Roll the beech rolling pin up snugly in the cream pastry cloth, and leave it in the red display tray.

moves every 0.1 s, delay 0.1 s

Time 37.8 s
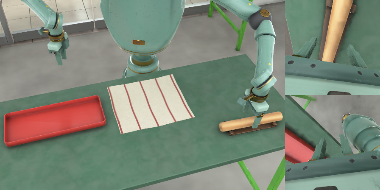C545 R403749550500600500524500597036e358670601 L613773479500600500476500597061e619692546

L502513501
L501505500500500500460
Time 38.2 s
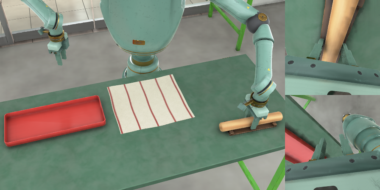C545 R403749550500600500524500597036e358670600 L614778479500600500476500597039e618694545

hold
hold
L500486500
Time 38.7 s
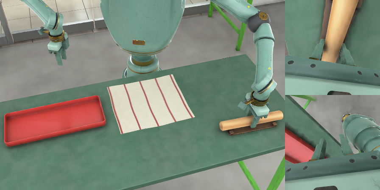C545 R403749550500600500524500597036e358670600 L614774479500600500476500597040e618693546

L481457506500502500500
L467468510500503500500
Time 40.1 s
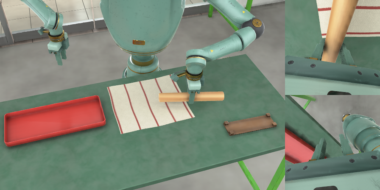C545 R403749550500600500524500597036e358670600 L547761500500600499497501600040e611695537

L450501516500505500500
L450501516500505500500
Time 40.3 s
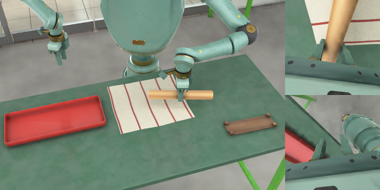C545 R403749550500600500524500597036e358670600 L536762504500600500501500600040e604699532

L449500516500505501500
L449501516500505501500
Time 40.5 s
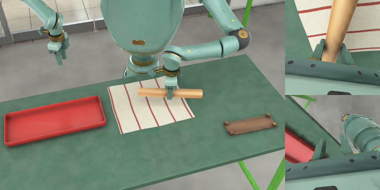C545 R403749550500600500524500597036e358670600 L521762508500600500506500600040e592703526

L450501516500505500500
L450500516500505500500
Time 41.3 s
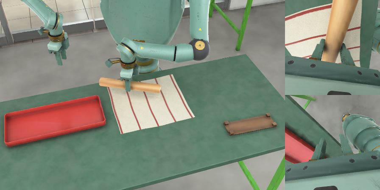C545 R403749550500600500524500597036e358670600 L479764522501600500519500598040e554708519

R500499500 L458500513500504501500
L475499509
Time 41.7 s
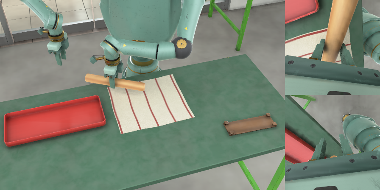C545 R403749550500600500524500597036e358670601 L465764527500600500524500597040e537709522

L502499499500500501500
L500499500
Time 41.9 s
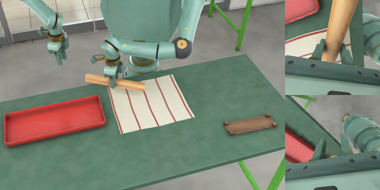C545 R403749550500600500524500597036e358670601 L465764527500600500524500597040e537709522

hold
B500500501
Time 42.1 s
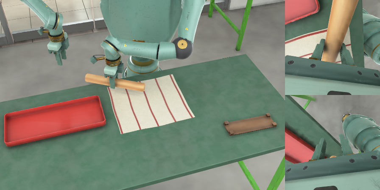C545 R403749550500600500524500597036e358670601 L465764527499600500524500597040e537709522

B499499508
B498498520
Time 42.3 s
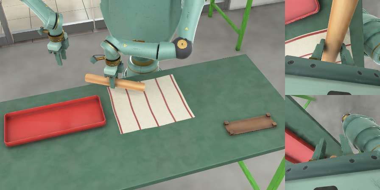C545 R403749549500600500524500597036e358670600 L465764526499600500523500597040e537709522

B497497534
B496495547
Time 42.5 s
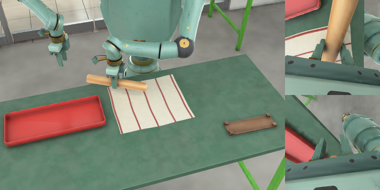C545 R406749545500600500518500598036e358670593 L469764526499600500518500598040e542709525

B495494557
B495493565
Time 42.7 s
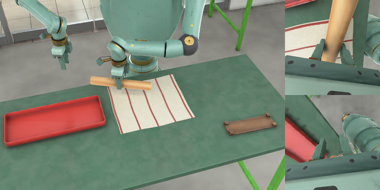C545 R410749538500600500510500600036e359670582 L475764525499600500509500600040e547709531

B494493570
B494493571
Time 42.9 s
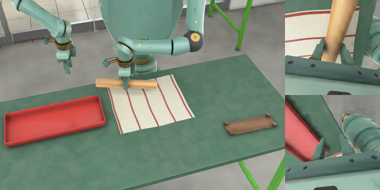C545 R415749533500600500502500600036e359670576 L480764524499600500501500600040e551709534

B494493570
B495493565
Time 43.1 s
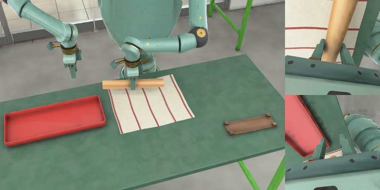C545 R424749524500600500488500599036e364670556 L490764524499600500488500599040e560709546

L500499501500500499500 B495494557
B496495547
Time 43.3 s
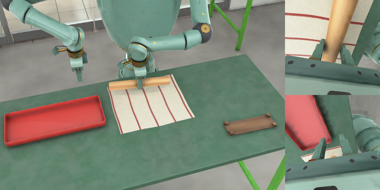C545 R431749519500600500479500598036e368670545 L496764525500600500479500598040e563709553

B497496534
B498498520
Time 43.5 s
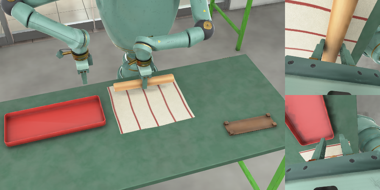C545 R434749517500600500475500597036e370670541 L499764526500600500474500597040e565709555

hold
hold
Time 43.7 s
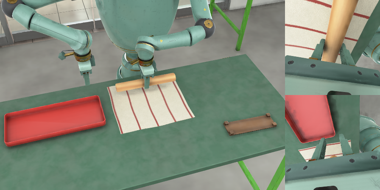C545 R436749516500600500472500596036e372670538 L501764526500600500472500596040e566709558

hold
L499512500
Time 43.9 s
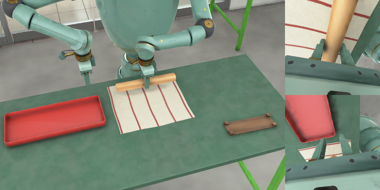C545 R436749516500600500472500596036e372670537 L501764526500600500472500596040e566709558

L498526500500501500500
L499531500
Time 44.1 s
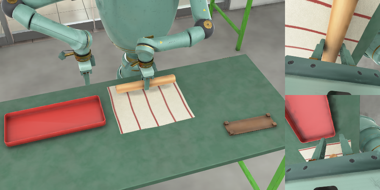C545 R436749516500600500472500596036e372670538 L501768526500600500472500596040e565710559

L500529500
L500522501
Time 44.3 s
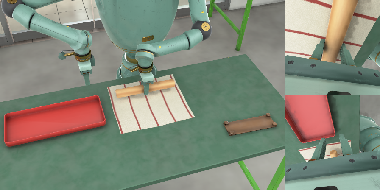C545 R436749516500600500472500596036e372670538 L501777526500600500473500596040e563715562

L500513501
L500506501
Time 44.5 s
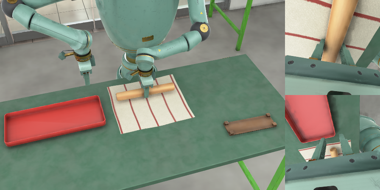C545 R436749516500600500472500596036e372670538 L500779526500600500473500596040e562716563

hold
hold
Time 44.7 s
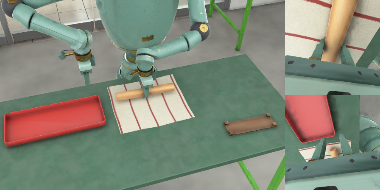C545 R436749516500600500473500596036e372670538 L500779526500600500473500596040e562716563

L500503501501500500518
L500500501
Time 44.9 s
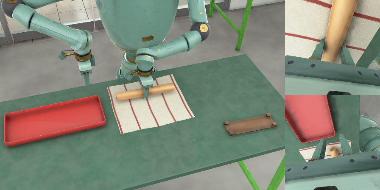C545 R436749516500600500473500596036e372670538 L500779526500600500473500596045e562716563

L500497501
R501500502 L501494501
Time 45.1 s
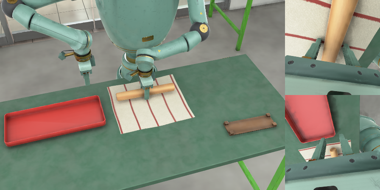C545 R436749516500600500473500596036e372670538 L500780526500600500473500596058e562716563

R505505506 L500486501
R511510512 L501476501
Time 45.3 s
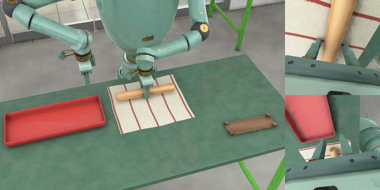C545 R437750517500600500473500596036e372670537 L500777526500600500473500596058e563715562

R517517518 L507469507500500500497
R521521523 L515469516
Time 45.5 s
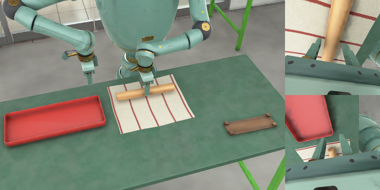C545 R440754520500600500473500596036e375671532 L502770528500600500473500596056e566712560

R521520523 L523482526500500500494
R519517520 L530498533501500500490
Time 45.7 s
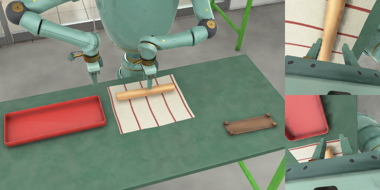C545 R444758524500600500473500596036e377672529 L505765531500600499473501596050e569710560

R517515518 L532506537e536507522
R516515518 L532507538501500500495e535508526
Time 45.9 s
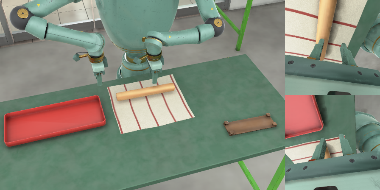C545 R448761528500600500473500596036e382675525 L512766538500600499473501596045e578710563

R516515518 L533507537e534505527
R516515517 L532508537501500499496e533503528
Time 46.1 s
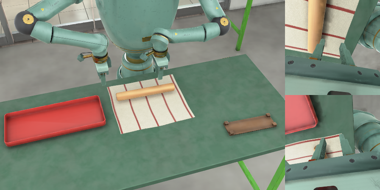C545 R453766533500600500473500596036e389680519 L521768548499600499473501596040e589712572

R514513515 L529507533e528502528
R511511513 L523505527
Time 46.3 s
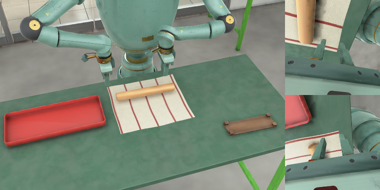C545 R455768536500600500473500596036e392682517 L526769554500600499473501596036e593713575

R506506508 L513503516
R502502502 L505501506
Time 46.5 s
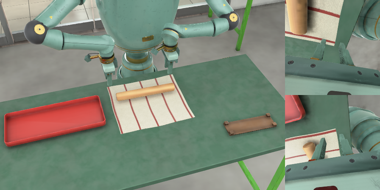C545 R457770538500600500472500596036e395685515 L530770559500600500473500596036e598713581

hold
L500500500
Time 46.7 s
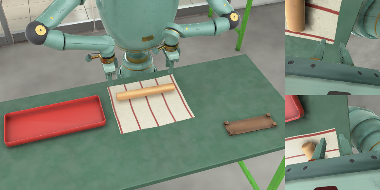C545 R458771538500600500473500596036e396686515 L531770560500600500473500596036e599713582

R500501501 L500502500
R501510504 L502511501500499500500
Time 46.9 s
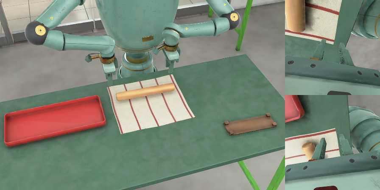C545 R458771538500600500473500596036e396686515 L531770559500600500473500596036e599713582

R501520506 L503521502
R501523504e510512498 L502524502
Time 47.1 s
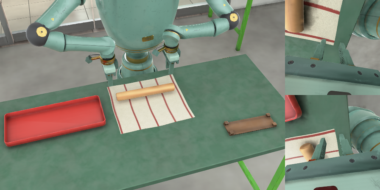C545 R458775540500600500473500596036e398689515 L531775560500600500472500596036e599715584

R500521502e510508497 L500522501500500501500
R500516500e509504496 L500516501
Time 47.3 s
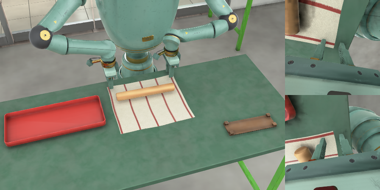C545 R458780540500600500473500596036e400691514 L531780560500600500472500596036e598718586

R500510500e507501496 L500510500500500500500
R499506500 L500507501
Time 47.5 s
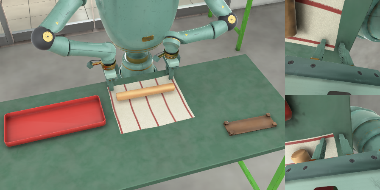C545 R458781540500600500473501596036e401691513 L532781560500600500472500596036e598718587

hold
hold
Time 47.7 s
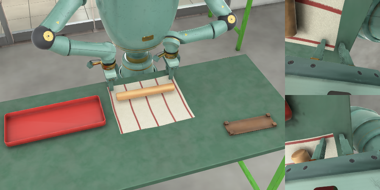C545 R458781540500600499473501596036e402690513 L532781560500600499472501596035e598718587

R500503500 L500504501
R500502500 L500502501
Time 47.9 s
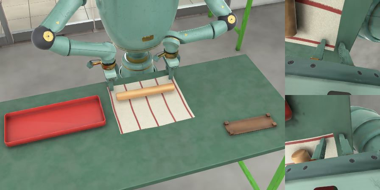C545 R458781540500600499473501596036e402690513 L532781560500600499472501596036e598718587

R500501498 L501502499
R501501496501500500491 L501502497501500500491
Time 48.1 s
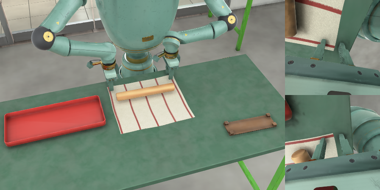C545 R458781540500600499473501596036e402690513 L532781560500600500473501596035e598718587

R502501495 L502502495
R502501494501500500487 L502502494501500501485
